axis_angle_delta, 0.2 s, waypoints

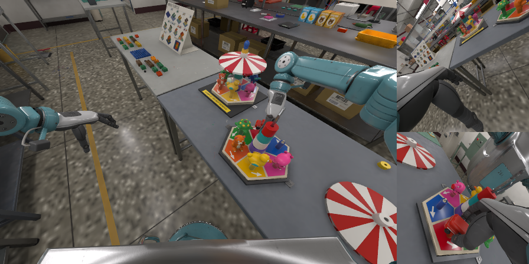R 512 -290 75, -1 1 -100, -89 46 1, 34, tips 16 22 124, 21 71 125, 4 71 125. L 453 330 107, 0 0 -100, -87 50 0, 96, tips 15 12 123, 21 -106 124, 4 -106 125. Base. Camera 170 -3 487, 61 -2 -79, -3 -100 0

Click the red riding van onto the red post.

right position: 0.0 0.0 0.1; rotation: -0.43 -0.83 0.37 0.1; gripper: 2.1; thumb: 0.0 -0.1 0.0; index: 0.0 0.1 0.0; middle: 0.0 0.1 0.0
left position: 0.0 0.0 0.0
